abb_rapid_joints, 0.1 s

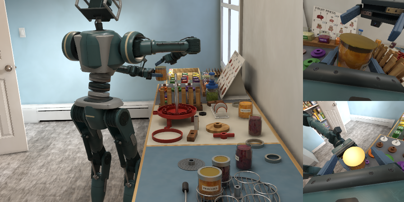R joints 90 65 -103 104 -35 34 -69, 494 -158 247, 28 84 -47, 95 -32 0, 104. L joints 60 18 -90 81 13 12 -132, 499 -148 168, 25 -96 -10, -97 -25 0, 81. Torso joints 463. Base. Camera -1681 -1286 699, 83 47 -28, 48 -88 -5
T_ROB_R: MoveAbsJ [89.6,65.3,-102.8,104.3,-35.4,33.7,-69.5], vmax, fine, tool0;
T_ROB_R: g_MoveTo 103.6;
T_ROB_L: MoveAbsJ [60.1,18.5,-90.3,80.8,13.2,12.5,-131.7], vmax, fine, tool0;
T_ROB_L: g_MoveTo 81.0;
Set_torso [463.0];
Set_base [0.0,0.0,0.0];

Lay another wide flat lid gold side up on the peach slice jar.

T_ROB_R: MoveAbsJ [101.8,69.3,-112.6,110.3,-50.9,27.8,-47.0], vmax, fine, tool0;
T_ROB_R: g_MoveTo 103.8;
T_ROB_L: MoveAbsJ [60.1,18.6,-90.2,80.9,13.2,12.5,-131.7], vmax, fine, tool0;
T_ROB_L: g_MoveTo 71.0;
Set_base [-0.1,-0.1,0.0];
